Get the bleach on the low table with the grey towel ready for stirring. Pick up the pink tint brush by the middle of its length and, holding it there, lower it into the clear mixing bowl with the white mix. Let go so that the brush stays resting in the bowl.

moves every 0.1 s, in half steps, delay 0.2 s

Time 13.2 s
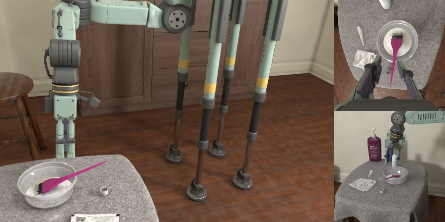C527 R440620427495597476469522593042e425552529

R500476500486502514500
hold
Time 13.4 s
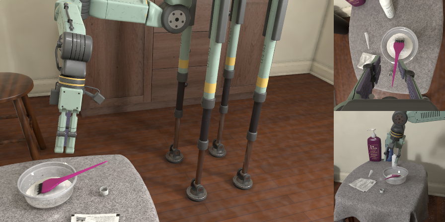C527 R440616427487594468468527591045e424548532

R501498498497500501500
hold
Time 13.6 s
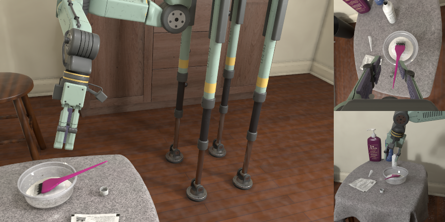C527 R440614427482592464467529590045e424545534

hold
hold
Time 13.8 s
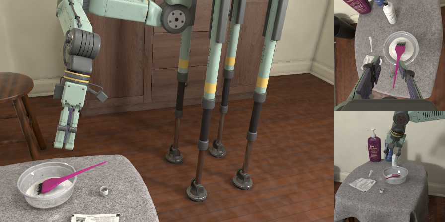C527 R440614426482591463467530590045e424545534

hold
hold
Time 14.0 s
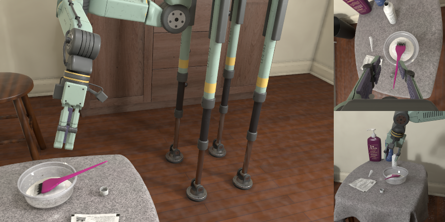C527 R440614426482591463467530590045e424545534

hold
hold
